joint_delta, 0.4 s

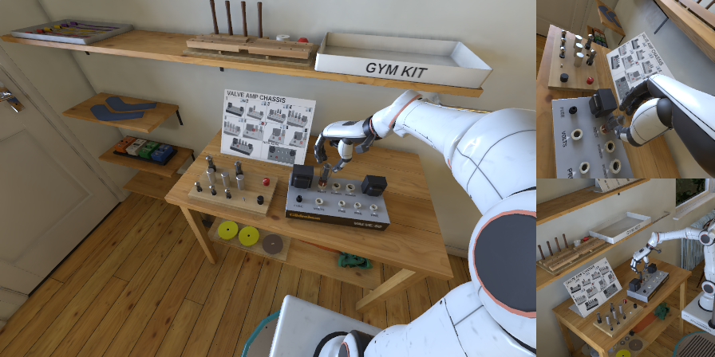R joints -3 3 108 26 57 -91, 585 151 191, 6 3 -100, 57 82 6, 37, tips 21 37 177, 34 96 178, 9 96 178, -14 58 90, -31 56 82. Torso joints 434. Base. Head 19 47. Camera 17 182 680, 64 22 -73, 32 -95 0

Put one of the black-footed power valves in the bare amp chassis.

R468484487491491551503t500498500i500502500m500502500r500500502l500500502 B500500500 E500500
